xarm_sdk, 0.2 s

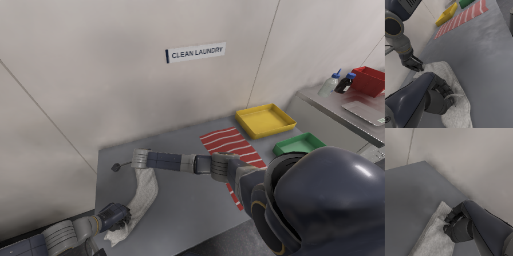R 595 -64 18, 1 0 -100, 99 -15 1, 0, tips 16 42 123, 21 58 125, 4 55 125, -12 52 122, -28 54 110. L 388 92 17, 0 0 -100, -43 90 0, 0, tips 16 -43 122, 21 -58 125, 4 -56 125, -12 -53 122, -27 -54 109. Base. Head -32 44. Camera 102 -43 705, 60 -38 -70, -53 -85 0
right.set_servo_cartesian([594.9, -63.7, 17.8, 179.7, 0.0, 81.7])
right.set_gripper_position(0)
right.move_thumb(16.2, 42.4, 122.6)
right.move_index(20.9, 57.8, 125.3)
right.move_middle(4.5, 55.5, 124.6)
right.move_ring(-12.1, 52.5, 121.7)
right.move_little(-27.7, 54.2, 109.6)
left.set_servo_cartesian([387.8, 91.5, 17.3, -179.9, -0.1, -154.2])
left.set_gripper_position(0)
left.move_thumb(15.7, -43.0, 122.4)
left.move_index(20.7, -58.0, 125.1)
left.move_middle(3.8, -55.7, 124.5)
left.move_ring(-12.2, -52.6, 121.6)
left.move_little(-27.3, -53.8, 109.5)
base.move(0.0, 0.0, 0.0)
head.move(-32.2, 44.4)

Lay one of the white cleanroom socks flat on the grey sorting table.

right.set_servo_cartesian([598.8, -64.3, 15.3, 179.8, 0.0, 81.7])
right.set_gripper_position(39)
right.move_thumb(15.2, 35.3, 123.6)
right.move_index(20.9, 60.2, 124.8)
right.move_middle(4.5, 60.5, 125.1)
right.move_ring(-12.1, 59.0, 121.2)
right.move_little(-27.7, 62.8, 109.5)
left.set_servo_cartesian([385.8, 96.1, 16.0, -180.0, -0.1, -154.2])
left.set_gripper_position(43)
left.move_thumb(15.2, -35.4, 123.4)
left.move_index(20.7, -60.0, 124.6)
left.move_middle(3.8, -60.8, 125.0)
left.move_ring(-12.2, -60.6, 121.6)
left.move_little(-27.8, -61.5, 109.4)
base.move(0.0, 0.1, 0.0)
